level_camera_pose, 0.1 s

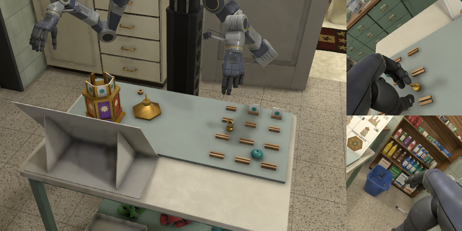R -531 809 1460, -11 90 -41, -23 -43 -87, 96, tips 15 -12 123, 21 106 124, 4 106 125, -13 107 122, -28 104 102. L 200 815 1169, -1 100 -3, 12 3 99, 17, tips 15 -30 124, 23 -63 125, 6 -63 125, -10 -40 66, -22 -39 60. Base. Camera 1813, 0 63 78, 100 -1 0
R367702615489590459477457413096t500500500i500500500m500500500r500500500l500500500 L550704542499600497512503599017t500500500i500500500m500500500r500500500l500500500 B500500500

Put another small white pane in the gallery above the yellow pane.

L563707543499600498516502599017l500501500
